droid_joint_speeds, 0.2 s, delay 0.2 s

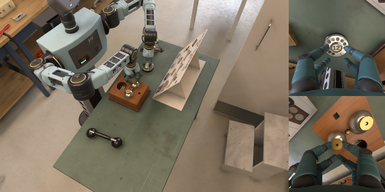R joints 103 -1 -100 98 -78 78 33, 334 97 976, 0 0 -100, -45 -89 1, 19, tips 19 -16 130, 19 18 130, -19 6 126, -19 -6 126. L joints 93 90 -104 140 -92 83 -4, 292 278 930, -10 -8 -99, 58 -81 1, 34, tips 18 25 131, 19 -25 131, -19 -25 131, -19 25 131. Torso joints 709. Base. Camera 876 -400 1953, -36 39 -85, 78 62 -5

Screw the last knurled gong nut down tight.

[0.17, -0.05, -0.16, -0.13, 0.19, -0.17, 2.01, 0.97, 0.000, 0.000, 0.000, 0.000, 0.000, 0.000, 0.000, 0.000, 0.000, 0.000, 0.000, 0.000, 0.00, 0.01, 0.00, 0.00, 0.00, 0.00, 0.00, 0.69, 0.000, 0.000, 0.000, 0.000, 0.000, 0.000, 0.000, 0.000, 0.000, 0.000, 0.000, 0.000, -0.002, 0.000, 0.000, 0.00]
